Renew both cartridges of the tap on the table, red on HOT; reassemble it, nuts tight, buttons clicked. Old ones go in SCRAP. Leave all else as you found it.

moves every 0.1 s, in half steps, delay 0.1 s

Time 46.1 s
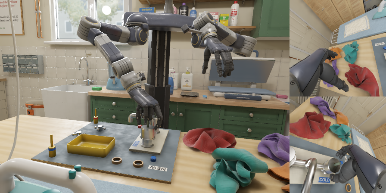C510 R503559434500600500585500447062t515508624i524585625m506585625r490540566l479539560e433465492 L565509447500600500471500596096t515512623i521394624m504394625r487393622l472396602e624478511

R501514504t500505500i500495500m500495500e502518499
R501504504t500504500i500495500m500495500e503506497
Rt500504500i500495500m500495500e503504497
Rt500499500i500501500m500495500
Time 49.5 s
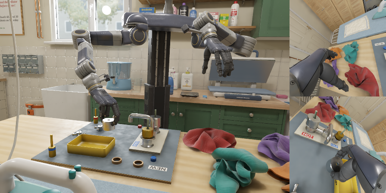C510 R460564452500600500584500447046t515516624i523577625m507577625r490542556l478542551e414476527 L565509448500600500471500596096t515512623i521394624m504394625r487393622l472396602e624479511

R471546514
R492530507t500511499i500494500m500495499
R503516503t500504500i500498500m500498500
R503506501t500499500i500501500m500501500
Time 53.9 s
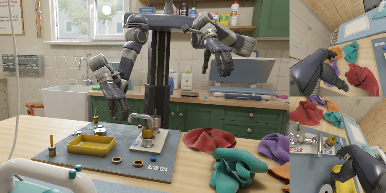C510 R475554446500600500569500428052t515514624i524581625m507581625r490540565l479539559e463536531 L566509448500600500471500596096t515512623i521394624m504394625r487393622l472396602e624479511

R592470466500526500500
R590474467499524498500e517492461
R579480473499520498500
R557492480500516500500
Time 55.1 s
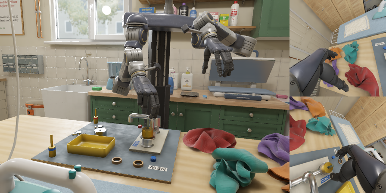C510 R503549434500600500547500412056t515511625i524582625m507582625r490540566l478539560e468535521 L565509448500600500471500596096t515512623i521394624m504394625r487393622l472396602e624478511

R499562504499502498500t500504500i500496500m500496500
R501552504t500505500i500495500m500495500
R501536502t500505500i500495500m500495500
R501518502t500504500i500495500m500495500
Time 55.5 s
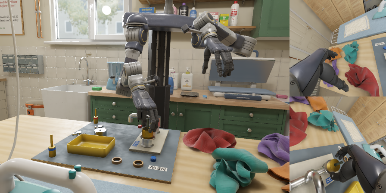C510 R503562435501600500546500411050t515514625i524579625m507579625r490540566l478539560e472537527 L565509448500600500471500596096t515512623i521394624m504394625r487393622l472396602e624478511

R501506502t500504500i500495500m500495500
Rt500504500i500495500m500495500
Rt500504500i500495500m500495500
Rt500501500i500499500m500499500
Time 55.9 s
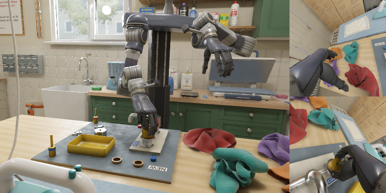C510 R503565434501600500546500411039t515518625i524572626m507573626r490540566l478539560e472538528 L566509448500600500471500596096t515512623i521394624m504394625r487393622l472396602e624478511

Rt501512498i499495499m499494498r500500498l501500498
Rt502523494i499490497m499489496r500500497l501500497
Rt502531491i498485496m499485495r500500497
Rt502529491r500500497l501500497
R501498502t502530491i498484496m500484495r500500497
R501498502500498500500r500500497l501500498
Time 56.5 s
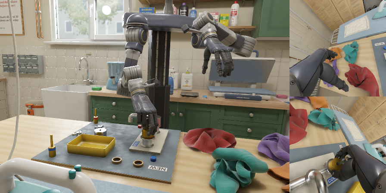C510 R503565435501600500546500411036t515521624i524572625m505572625r490540563l479539557e472538528 L565509448500600500471500596096t515512623i521394624m504394625r487393622l472396602e624478511

R501498502500490500500r500500497l500500498
R501498502500480500500
R501498502500464500500r500501497l500501498
R501498502500450500500
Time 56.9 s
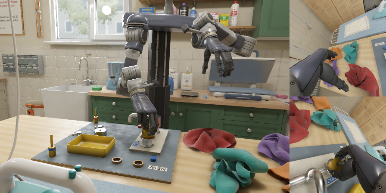C510 R503565434501600500553500415036t515520624i524571625m506572625r490540559l479539554e471537527 L565509448500600500471500596096t515512623i521394624m504394625r487393622l472396602e624478511

R499498503500440500500
R499498503500434500500r499501498l500501499
R501498502498432501500
R501498502498436501500
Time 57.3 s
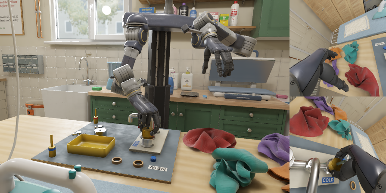C510 R503565434500600501584500445036t516520624i524571625m506572625r490541557l479540552e466533519 L566509448500600500471500596096t515512623i521394624m504394625r487393622l472396602e624478511

R501498502500460500500t501530491r500502499l500501499
R501498502500486500500
hold
hold
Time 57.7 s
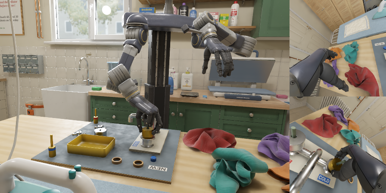C510 R503565434500600500596500473036t516520624i524571625m506571625r490543556l478542551e462529511 L565509447500600500471500596096t515512623i521394624m504394625r487393622l472396602e624478511

R501498502500462500500t500527492i498486497m500487495
R501498502500422500500t500524494i498488498m500488496
R501498502500408500500t500522494
R501498502500408500500t500521495i499489498m500489497
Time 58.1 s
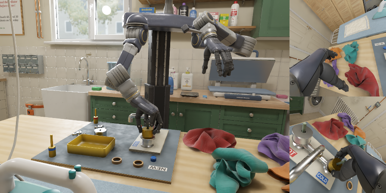C510 R503565435500600500600500502036t515520624i524572625m506572625r490543556l478542551e461524504 L565508448500600500471500596096t515512623i521394624m504394625r487393622l472396602e624478511

R501498502500408500500t500520495
R501498502500408500500t500519496i499490498m500490497
R501498502498408501500
R501498502498408501500t500518496
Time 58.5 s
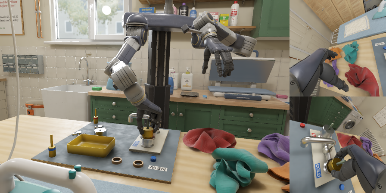C510 R503565435501600501576499565036t515520624i524572626m506572626r490543556l478542551e467509487 L565509448500600500471500596096t515512623i521394624m504394625r487393622l472396602e624478511

R501498502498408501500
R501498502498414501500
R501498502499446503500
R501498502499480503500e520478490
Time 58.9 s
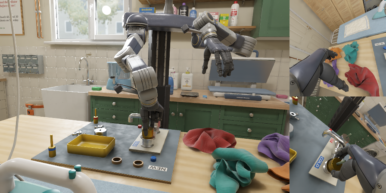C510 R503565435501600500518500598037t515520624i524572626m506572626r490543556l478542551e481498477 L565509448500600500471500596096t515512623i521394624m504394625r487393622l472396602e624478511

Re503478491
Re499478490
hold
Re504482492
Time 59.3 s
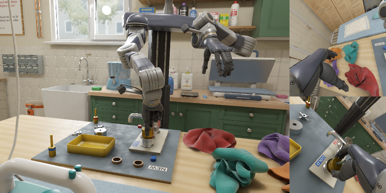C510 R503565435500600500509500600037t515520624i524572626m506572626r490543556l478542551e482494476 L565508448500600500471500596096t515512623i521394624m504394625r487393622l472396602e624478511

Re505478490
Re507478489
hold
Re508484493
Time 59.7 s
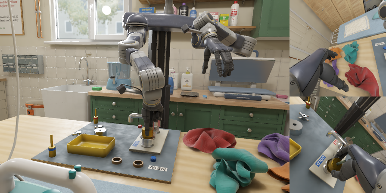C510 R503565434500600501509499600037t515520624i524572626m506572626r490543556l478542551e481490474 L565509448500600500471500596096t515512623i521394624m504394625r487393622l472396602e624479511

Re510480493
Re514480491
hold
Re515486495
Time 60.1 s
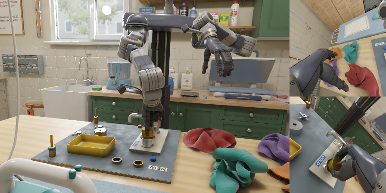C510 R503565434500600500509499600037t515521624i524572626m506572626r490543556l478542551e482485473 L565508448500600500471500596096t515512623i521394624m504394625r487393622l472396602e624478511

Rt500513497i498492498m501492497
Rt500504499i499497499m500497499
R501498504500504500500t500499500i500501500m500501500
R501498504500510500500t500498500i500502500m499502500
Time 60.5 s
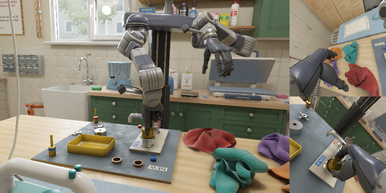C510 R503565434500600500509500600038t515521624i524573626m506574626r490543556l478542551e483483472 L565509448500600500471500596096t515512623i521394624m504394625r487393622l472396602e624478511

R501500504498520501500t500496500i500502500m500502500
R500500506498554501500t500495500i500503500m500503500
R498500507500590500500i500505500m500504500r500498504l500498504e408488508
R495500506502606499500i499503499l500499503
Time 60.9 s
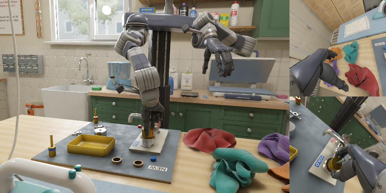C510 R504565434500600500522500598043t515518624i524576626m506576626r490543556l478542551e477483473 L566509447500600500471500596096t515512623i521394624m504394625r487393622l472396602e624478511

R497500505502610499500m500501499r500498507l501498506
R502498506500610500500i500499500r500500504l500500503
R502498506500610500500r500500504l500500503
R502498506499610498500l500500502
